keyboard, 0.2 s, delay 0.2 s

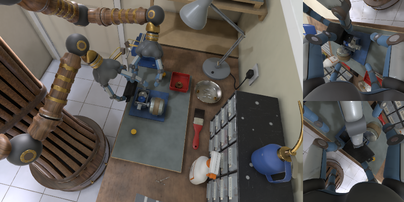R -95 722 472, 56 82 -12, -20 0 -98, 82, tips 0 -51 179, 115 0 177, 0 51 179, -115 0 177. L -1 724 534, -13 77 -63, -65 41 64, 139, tips 0 80 179, 79 0 179, 0 -79 179, -79 0 179. Camera 876, 3 87 49, 100 -4 0

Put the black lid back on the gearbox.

R> x15 L> d5 f6
